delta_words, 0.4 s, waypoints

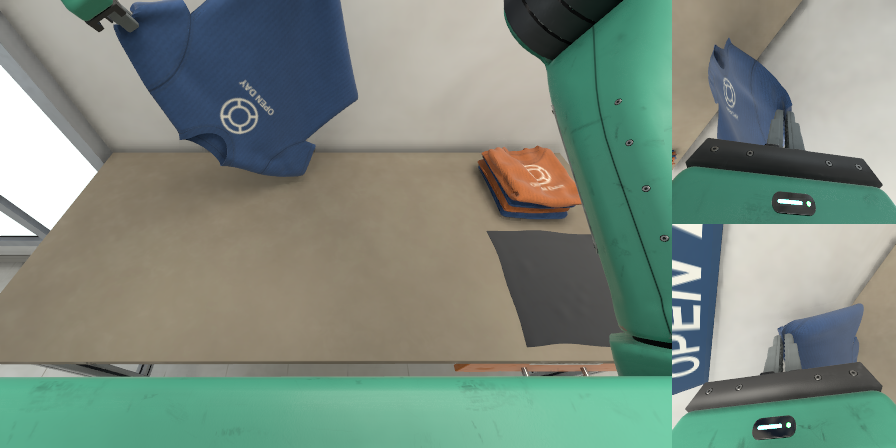R -27 37 698, -7 69 72, 54 63 -56, 4. L -335 139 521, -6 70 71, -54 -62 56, 4. Base. Head 0 52. Camera 1407, 0 79 61, 100 0 0

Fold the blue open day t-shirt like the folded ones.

R left 3 down 11 away 10 cw 1 open 2 L left 4 down 9 away 12 tipleft 1 open 2 B500500500 E501500
